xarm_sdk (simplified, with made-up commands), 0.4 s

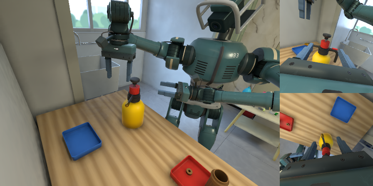R 430 -377 334, 0 -1 -100, 9 -100 1, 66. L 287 -225 254, 9 -100 0, -100 -9 0, 84. Base. Camera 851 -161 534, -83 -25 -50, -33 94 7
right.set_servo_cartesian([430.2, -377.3, 334.0, 179.4, -0.1, 5.1])
right.set_gripper_position(511)
left.set_servo_cartesian([286.6, -225.0, 254.0, -31.9, -89.9, 127.0])
left.set_gripper_position(651)
base.move(0.0, 0.0, 0.0)

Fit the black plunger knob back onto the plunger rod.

finish()
